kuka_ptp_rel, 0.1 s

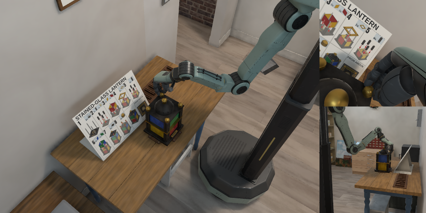R joints -50 16 110 -30 -101 43, 493 348 220, 0 1 -100, 99 -10 0, 0, tips 5 54 144, 32 67 150, 8 66 151, -13 50 68. Torso joints 748. Base. Camera -17 1113 1285, 34 -51 -79, -82 -57 1

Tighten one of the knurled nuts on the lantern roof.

PTP_REL {A1 0.07, A2 0.03, A3 0.12, A4 0.07, A5 -0.36, A6 0.62}
SET_thumb({thumb_x -1.3, thumb_y -1.6, thumb_z 0.7})
SET_ring({ring_x 0.0, ring_y 2.0, ring_z -0.7})
